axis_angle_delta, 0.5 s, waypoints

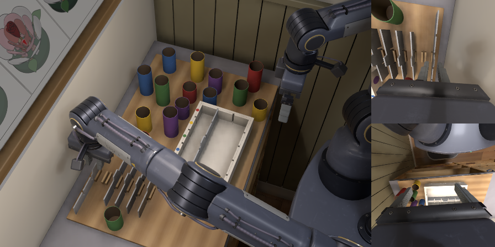R 260 -154 261, 0 0 -100, 0 100 0, 110. L 694 79 86, 12 0 -99, 99 -1 12, 22. Base. Camera 235 605 1183, 21 -54 -82, -94 -34 -1

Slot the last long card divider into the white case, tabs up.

right position: 0.0 0.0 0.0; rotation: -0.40 -0.92 0.05 0.1
left position: 0.3 0.0 -3.1; rotation: 0.27 0.96 0.03 0.9
base: 0.0 0.0 0.0
